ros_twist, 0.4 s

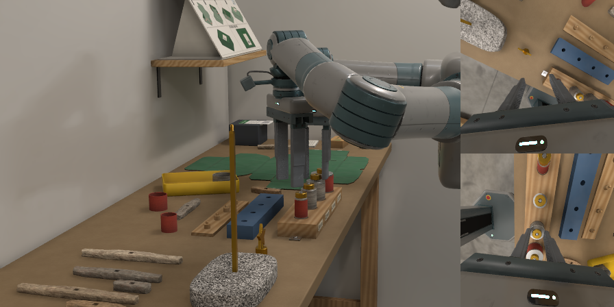R 407 120 894, 0 0 -100, 100 -4 0, 35. L 406 380 943, 0 0 -100, 60 -80 0, 65. Base. Camera 47 1859 1290, 31 -93 -19, -95 -31 -2

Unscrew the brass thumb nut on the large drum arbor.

right_twist: {linear: {x: -0.002, y: 0.000, z: 0.001}, angular: {x: 0.00, y: 0.00, z: -0.73}}
right_gripper: {position: 0.035}
left_twist: {linear: {x: 0.000, y: 0.000, z: 0.000}, angular: {x: 0.00, y: 0.00, z: 0.00}}
left_gripper: {position: 0.065}
cmd_vel: {linear: {x: 0.000, y: 0.000}, angular: {z: 0.000}}
